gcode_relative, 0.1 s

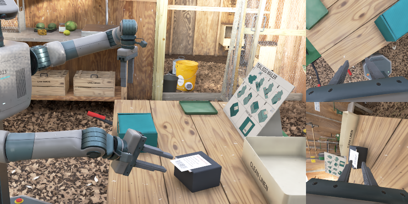R 888 -203 947, 60 68 -43, -30 -30 -90, 36. L 502 338 1011, 0 -1 -100, 0 -100 1, 64. Base. Camera 1197 -1180 1510, -33 88 -33, 93 36 5

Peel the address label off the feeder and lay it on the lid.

G4 P0
